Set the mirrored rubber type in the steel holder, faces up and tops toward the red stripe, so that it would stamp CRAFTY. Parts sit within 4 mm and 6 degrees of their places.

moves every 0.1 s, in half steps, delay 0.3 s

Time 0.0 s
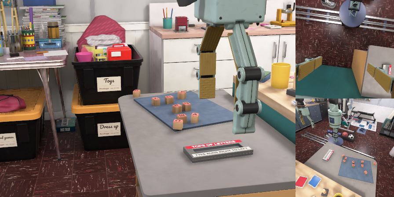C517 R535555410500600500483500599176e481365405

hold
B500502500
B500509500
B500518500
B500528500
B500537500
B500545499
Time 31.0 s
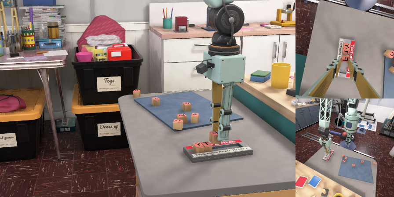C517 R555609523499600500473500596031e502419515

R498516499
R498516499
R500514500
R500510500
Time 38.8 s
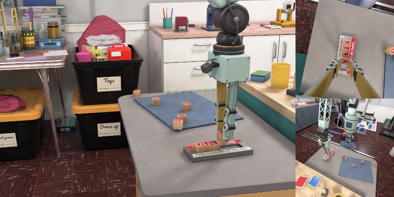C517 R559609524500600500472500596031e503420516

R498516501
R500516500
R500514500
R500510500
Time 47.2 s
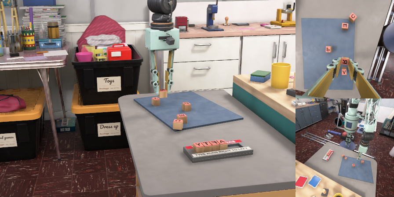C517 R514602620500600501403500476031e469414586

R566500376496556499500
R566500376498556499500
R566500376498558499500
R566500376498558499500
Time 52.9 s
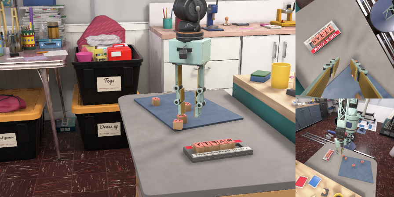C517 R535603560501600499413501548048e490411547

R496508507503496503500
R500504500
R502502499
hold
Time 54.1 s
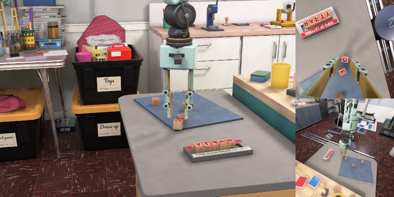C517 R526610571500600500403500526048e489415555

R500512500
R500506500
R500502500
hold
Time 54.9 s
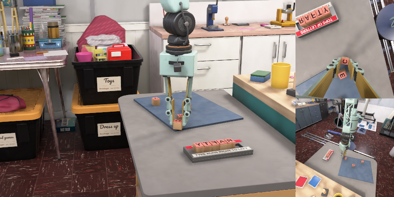C517 R526616571500600500403500526031e491420556

R503478497500502500500
R513462488500510500500
R526454474501518502500
R548450450501532502500
R567454432501544502500
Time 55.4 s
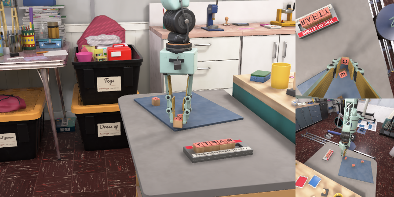C517 R526614571500600500403500526031e490418555

R586468418500554500500
R594480408500560500500
R597496405498562499500
R595504405497562497500
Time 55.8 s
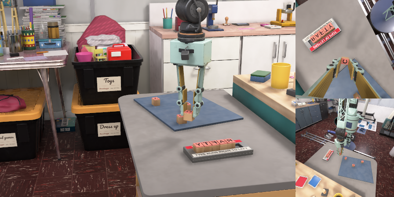C517 R535604562500600500411500546031e491412545

R592512410497560497500
R585518414497556497500
R569520431498544494500
R548520452498532494500
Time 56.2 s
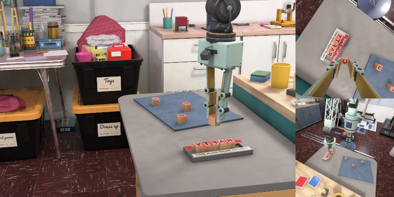C517 R557602541498600501444498583031e498416529

R528514475496518495500
R512512490497508497500
R501508498
R500504500
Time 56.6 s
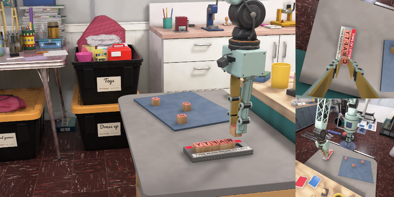C517 R570606529498600501469498595031e504424517

hold
hold
hold
hold
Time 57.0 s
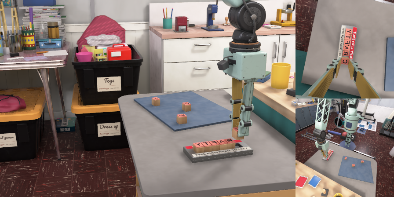C517 R571607527500600500473500596031e505426517

R500502500
R498506501
R500510500
R500512500
R500512500
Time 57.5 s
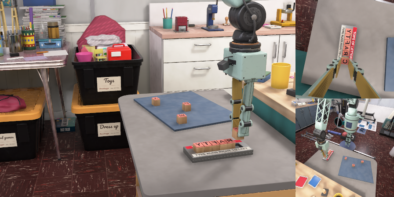C517 R571608527500600500473500596031e505426517

R500512500
R500512500
R498512501
R498512501
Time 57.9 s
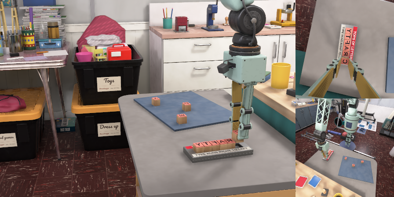C517 R571610527500600500473500596031e505428517

R498512501
R498512501
R500512500
R500512500
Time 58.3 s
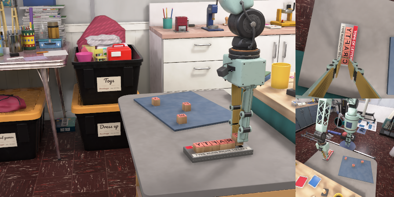C517 R571613527500600500473500596031e506430517

R500512500
R500512500
R500506500
hold
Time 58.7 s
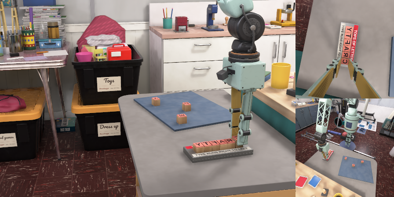C517 R571615527500600500473500596031e507432518

hold
R500502500500500500510
R500502500500500500508
hold
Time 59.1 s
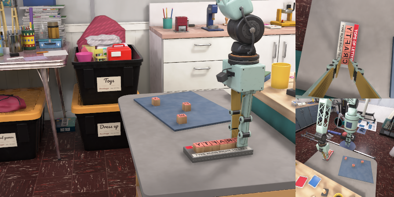C517 R571616527500600500473500596031e507433518

hold
R500496500500500500509
R500486500
R500472500
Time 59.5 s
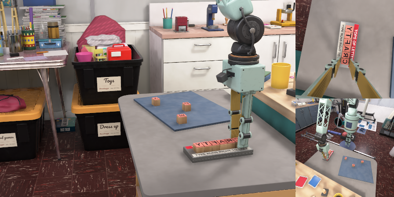C517 R571617527500600500473500596039e507433518

R500454500
R500442500
R500430500
R500426500
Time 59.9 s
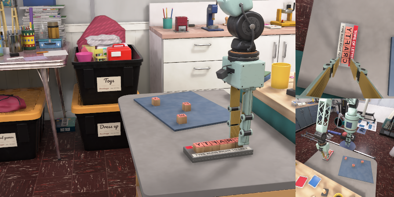C517 R571614527500600500473500596048e506431518

R500426500
R500432500
R500444500
R500458500
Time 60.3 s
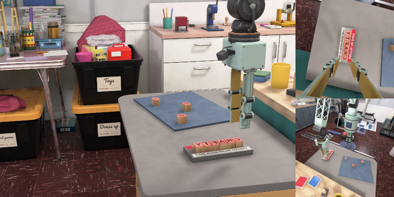C517 R571598527501600500473500596048e502420517

R500474500
R500488500
hold
hold
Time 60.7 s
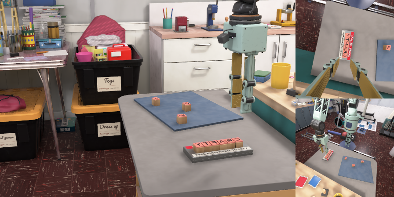C517 R571587527501600500473500596048e498411516

hold
hold
hold
hold
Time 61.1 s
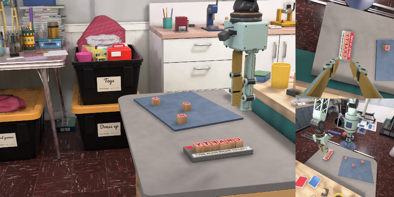C517 R571586527500600500473500596048e497410516

hold
hold
hold
hold
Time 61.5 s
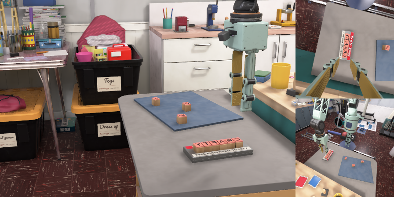C517 R571586527500600500473500596048e498410516

hold
hold
hold
hold
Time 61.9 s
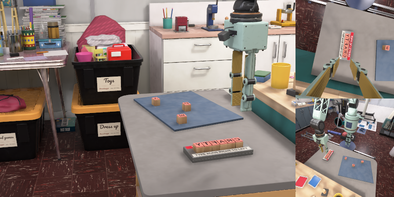C517 R571586527500600500473500596048e498410516

done
